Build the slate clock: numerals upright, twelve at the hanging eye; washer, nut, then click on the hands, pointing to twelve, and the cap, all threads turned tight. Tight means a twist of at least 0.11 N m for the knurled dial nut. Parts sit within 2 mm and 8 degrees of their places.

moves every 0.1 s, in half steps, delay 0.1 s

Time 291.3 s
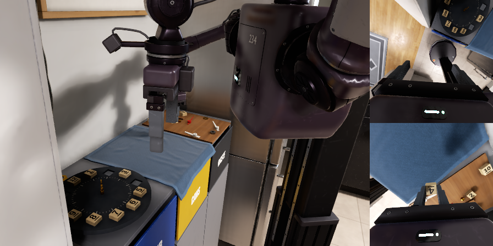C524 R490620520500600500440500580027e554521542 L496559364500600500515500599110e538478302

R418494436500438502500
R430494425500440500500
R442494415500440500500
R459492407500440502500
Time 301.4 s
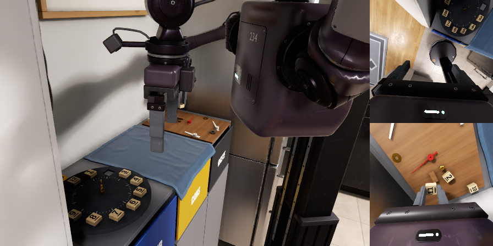C524 R499621572500600501429500430027e560522542 L496559364500600500515500599110e538478302

R449492388498462500500
R451494388500462500500
R451496390500464500500e459510507
R451494388498464500500e452512505
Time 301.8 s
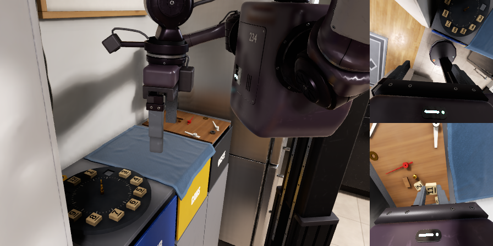C524 R487620547500600501452501413027e554523543 L496559364500600500515500599110e538477302

R451494388498462500500
R451496390500462500500
R451494388500462500500
R451494388500462500500
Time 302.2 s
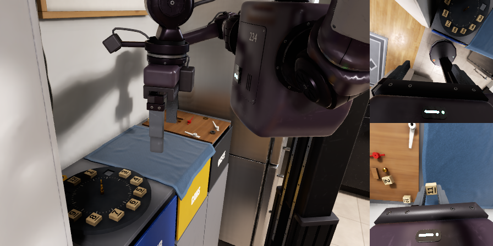C524 R476619523500600500479500402027e539524543 L496559364500600500515500599110e538477302

R451494390498464500500
R451494390498464500500
R451494390500462500500
R451494390500462500500e396506455
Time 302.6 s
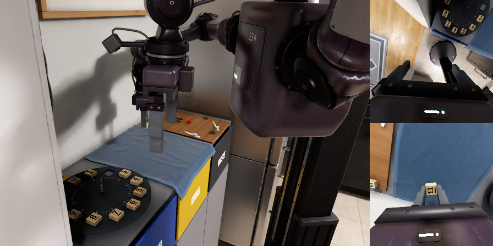C524 R464618498500600500508500400027e518526537 L496559364500600500515500599110e538477302

R451494388500462500500e398498447
R451494390500462502500
R451494390498464502500
R451494388498464500500e410486418
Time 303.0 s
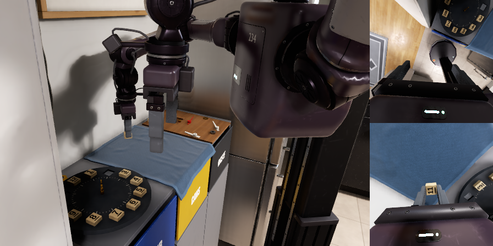C524 R452618474500600500537500407027e496527524 L495559364500600500515500599110e538477302

R451494388500462500500e413470403
R449494390500462502500e423464392
R451494390500462502500e435470392
R451492392500462502500e447488389
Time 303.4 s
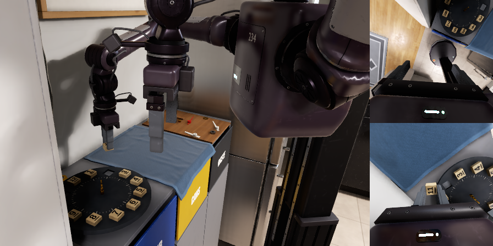C524 R440617449500600500562500422027e479520501 L496559364500600500515500599110e538478302

R451494392500464500500e456496385
R451498392498464500500
R453502398498464500500
R459512407500468502500
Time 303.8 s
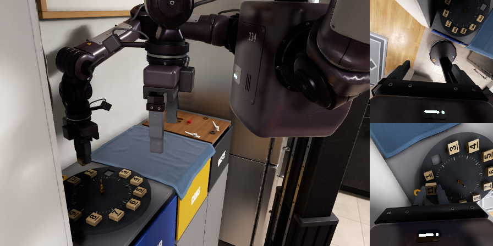C524 R429616424501600500582499442027e471520475 L496559363500600500515500599110e538477302

R470526429500476502500
R482538455498484502500
R492540481498492502500
R500534498498496500500
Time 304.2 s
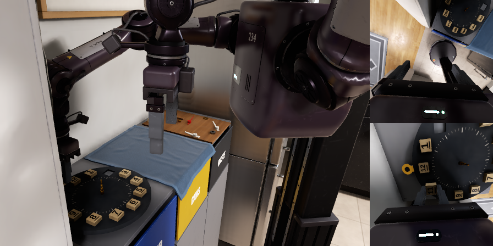C524 R422623410500600500590500457027e472526459 L496559363500600500515500599110e538477302

R502520508
hold
hold
R504498501
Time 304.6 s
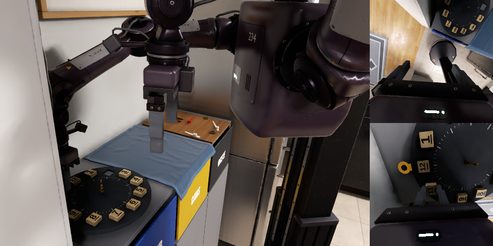C524 R422627410500600500591500458027e472527458 L496559363500600500515500599110e538477302

hold
hold
R505498505
R506498507
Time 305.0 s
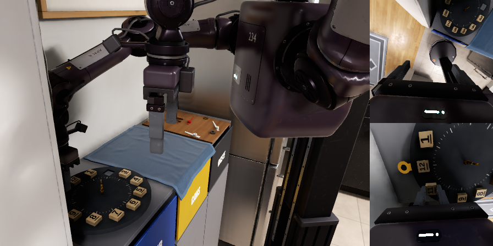C524 R422627410500600500591500458027e472527458 L496559363500600500515500599110e538477302

hold
hold
hold
R503508503
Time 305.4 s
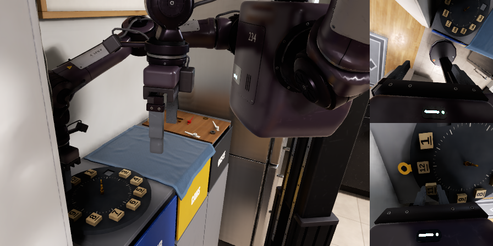C524 R422627411500600500591500458027e472527459 L496559363500600500515500599110e538477302

R501516504
R503518503
R503516503
R503512503
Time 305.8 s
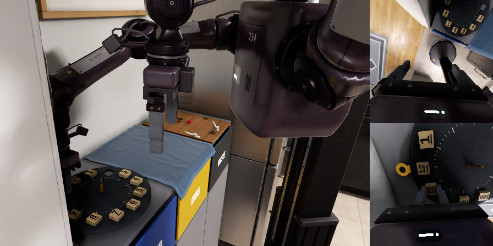C524 R422631411500600500591500458027e472530458 L496559363500600500515500599110e538477302

R502508502
R502504502
hold
hold
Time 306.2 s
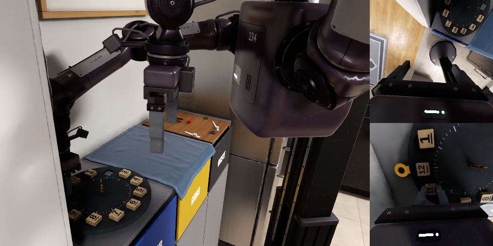C524 R422632411500600500591500458027e472530457 L496559363500600500515500599110e538477302

R502502502500500500510
hold
hold
hold
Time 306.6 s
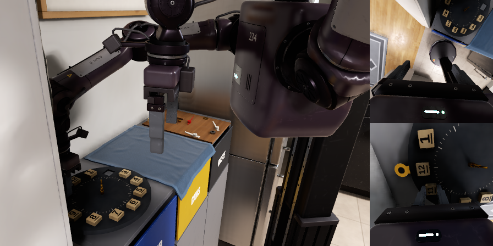C524 R422632411500600500591500458034e472531457 L496559363500600500515500599110e538477302

hold
hold
R505494503
R505480503
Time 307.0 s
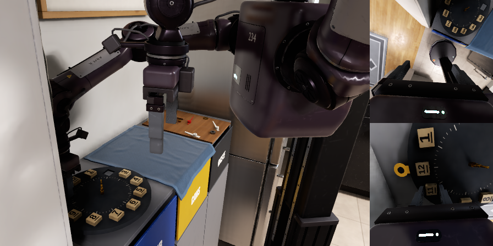C524 R422632411500600500591500458037e472530457 L496559363500600500515500599110e538477302

R503464505
R507448513500504500500
R514440528500510500500
R527450557500516500500
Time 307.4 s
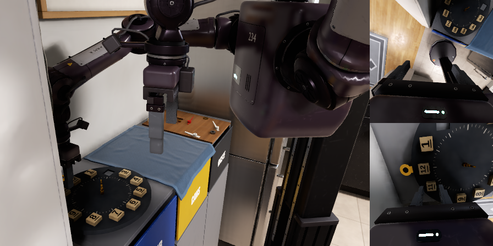C524 R423622413500600500589500454037e471524464 L496559363500600500515500599110e538477302

R542466587500520500500
R548484606500524500500
R551496612500526498500
R553502611500528498500
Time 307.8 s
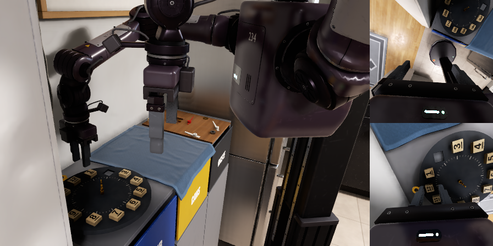C524 R433618435500600500579500439037e474520490 L496559364500600500515500599110e538477302

R553502611500528500500
R553502611500526500500
R551502610500526500500
R551502610502528498500
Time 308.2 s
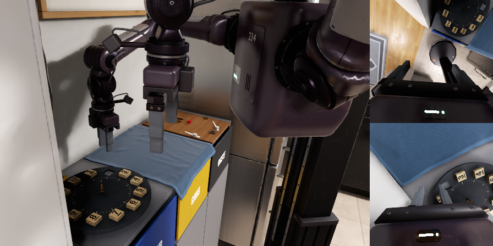C524 R444618460499600500565500424037e487521514 L496559364500600500515500599110e538477302

R553502611502528498503
R553504611500526500500
R553504609500526500500
R553502609500526500500
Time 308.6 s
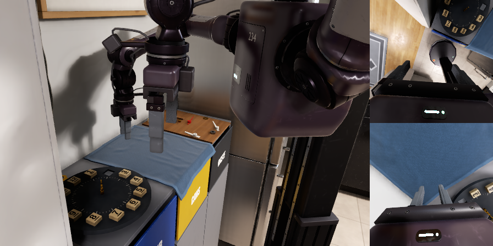C524 R456619485500600500547500412039e506522531 L496559364500600500515500599110e538477302

R553502609500526500500
R551502610502528500500
R551504610502528498500
R553504609500526498500
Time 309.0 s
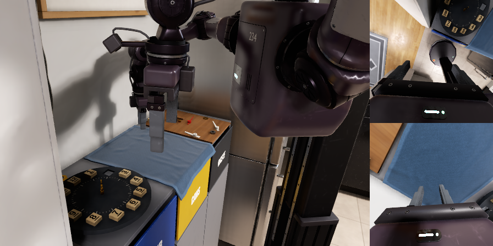C524 R467620510500600500528500404040e528524541 L496559364500600500515500599110e538477302

R552502607500526500500
R551500608502528502500e577514505
R553502609502528500500e572516502
R552502607500526500500e559512499
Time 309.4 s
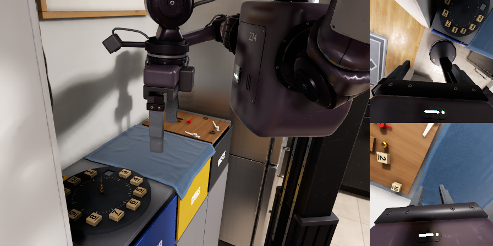C524 R477621531500600500509500400040e543526543 L496559364500600500515500599110e538477302

R551502608500526500500e545498498
R548506604502526500500e532492497
R546510594502524500500e520492498
R540518577502518500500
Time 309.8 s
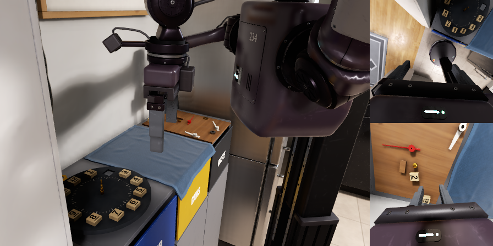C524 R489623558500600500487500401040e556527542 L496558364500600500515500599110e538477302

R529526559502514500500
R518532533500508500500
R506532509500504500500
R502520498
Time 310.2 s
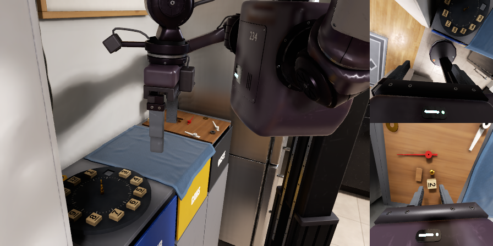C524 R493630566501600499480499402040e554526542 L496559364500600500515500599110e538477302

R502504498
hold
hold
hold
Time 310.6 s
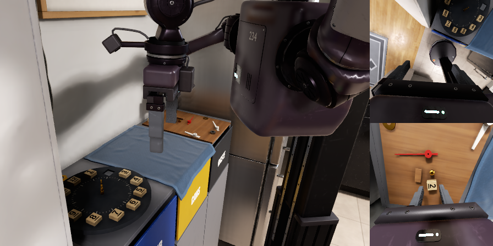C524 R493631566500600500480500402040e553526543 L496559364500600500515500599110e538477302

hold
R501498496
R499498494
hold
hold
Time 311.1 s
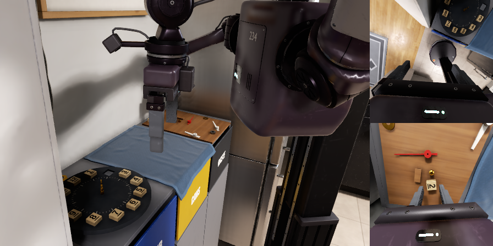C524 R492631566500600500480500402040e553526543 L496559364500600500515500599110e538477302

R503498497
hold
R504504499
R504514499
R502520500
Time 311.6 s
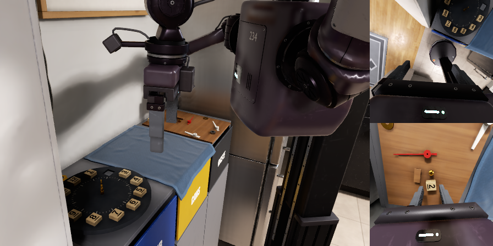C524 R493632566500600500480500402040e553526543 L496559364500600500515500599110e538477302

R502518500
R502512498
R503508497
R502506498
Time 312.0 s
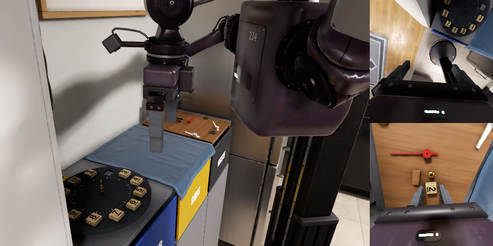C524 R493636566501600500480500402040e551526543 L496559364500600500515500599110e538477302

R502504498
R502500500500500502477
hold
R503498497
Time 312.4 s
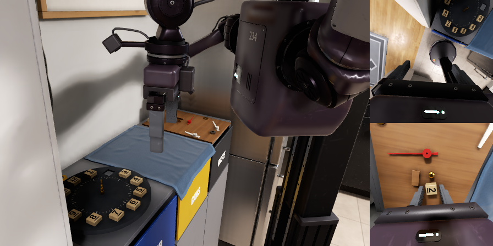C524 R493637566500600500480500402040e550526543 L496559364500600500515500599110e538477302

hold
hold
R502498500
R502490500e504504499
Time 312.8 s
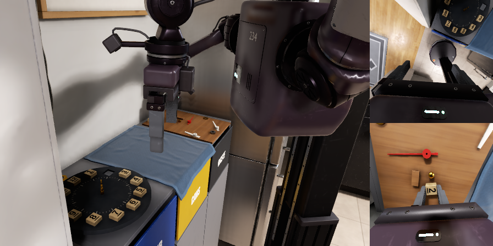C524 R493637566500600500480500402027e551526543 L496559364500600500515500599110e538477302

R502476498e510506500
R501458494e515502501
R499444486500504500500e522498497
R493442467500514500500e520500498
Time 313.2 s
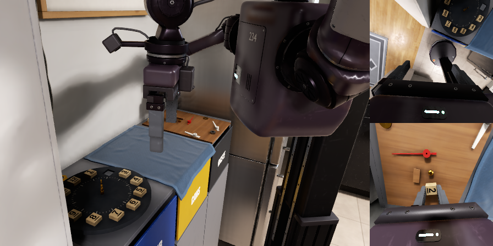C524 R492629565500600500479500402027e555526542 L496559364500600500515500599110e538477302

R477450435500526500500e508506498
R468464411500536498500e488502503
R463478396500542498500e472492504
R465488389500544498500
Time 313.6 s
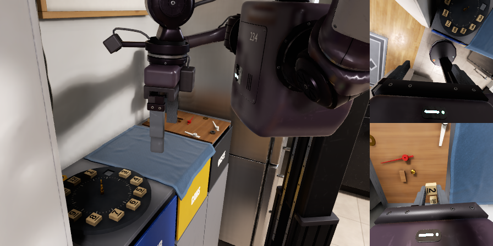C524 R487621550500600500458500409027e556527542 L496559364500600500515500599110e538477302

R463492387500544500500
R463494389500546500500
R463494387498546500500
R463494387498546500500
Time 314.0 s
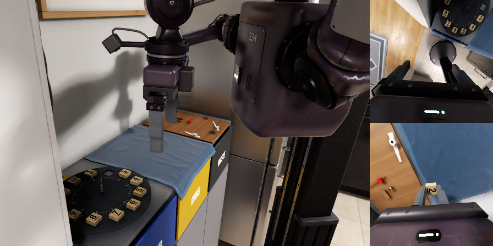C524 R477619522500600500427500432027e542525543 L496559364500600500515500599110e538477302

R463492387500546500500
R461492388500546500500
R461494388500546500500
R463492387500544502500e398486463 Le498500500
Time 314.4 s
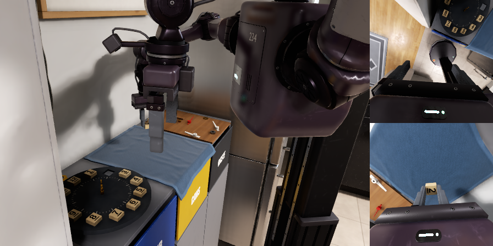C524 R467618497501600500408501461027e522525539 L496559364500600500515500599110e538477302

R463492389500544502500
R461492390498546500500
R463494389498546500500
R463492387500546500500
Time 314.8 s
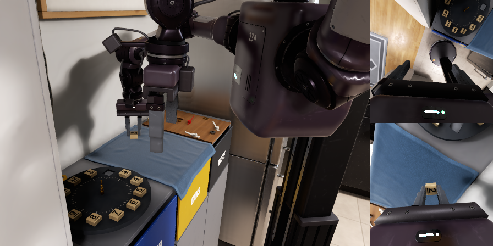C524 R458617473500600500400500494027e500523527 L496559364500600500515500599110e538477302

R463494387500546500500e413496415
R464498391500544500500
R465504399498542502500
R473516416498536502500
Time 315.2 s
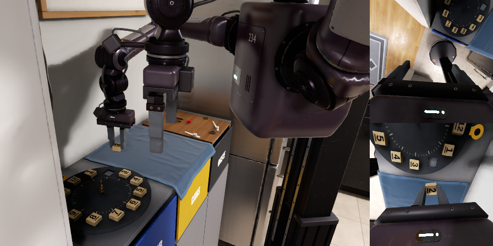C524 R450617448500600500404500528027e483523509 L496559363500600500515500599110e538477302

R481532443500526500500
R490540465500516500500
R497538486498510502500
R500528500
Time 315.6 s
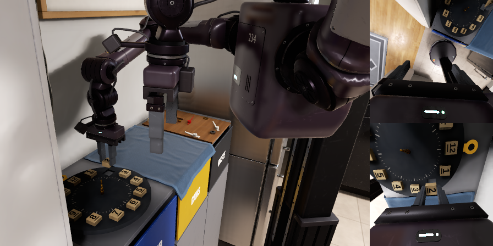C524 R447624439501600500409500541027e478527500 L496559363500600500515500599110e538477302

R503512503
R503500503500500500500
hold
R502498500
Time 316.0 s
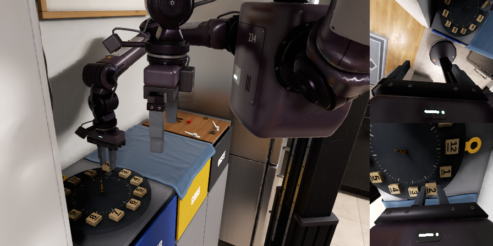C524 R446627440500600500409500542027e478530500 L496559364500600500515500599110e538478302

R502502500
R502510502
R502516502
R502516502
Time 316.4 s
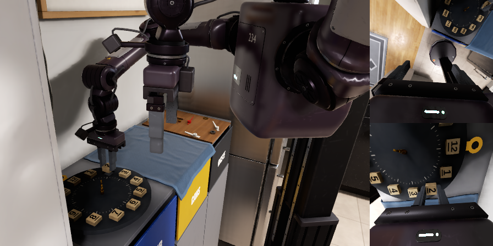C524 R447629440500600500409500542027e478530500 L496559363500600500515500599110e538478302

R502514500
R502512500
R502506500
R502502500
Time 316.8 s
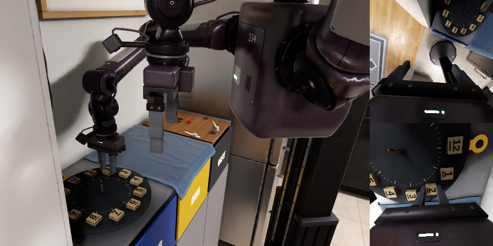C524 R446632440500600500409500542027e478532499 L496559364500600500515500599110e538478302

hold
hold
R502500500500500500510
hold
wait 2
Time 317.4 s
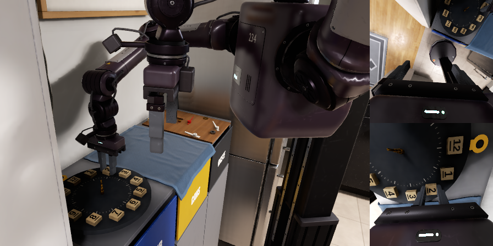C524 R446632440500600500409500542034e478532499 L496559364500600500515500599110e538478302

hold
R502498502
R502490502
R502476502
R503460505500504500500
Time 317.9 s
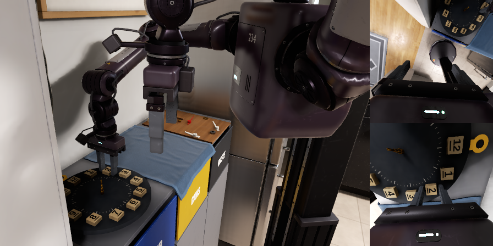C524 R446631440500600500409500542037e478531499 L496559364500600500515500599110e538478302

R505446513500510500500e505474515
R508446535500518500500e513470530
R512456565500526500500e528476553
R519472594500534500500e545480572
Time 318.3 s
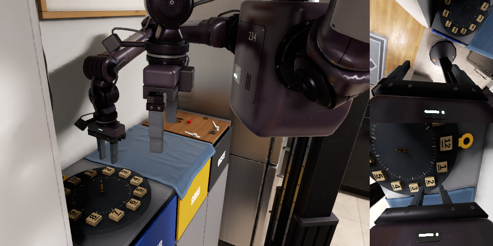C524 R447620445500600500414500551037e483525508 L496559363500600500515500599110e538477302

R522486608500538500500e556486576
R524500616500540500500e562498574
R522504616500540500500
R521504614500540500503
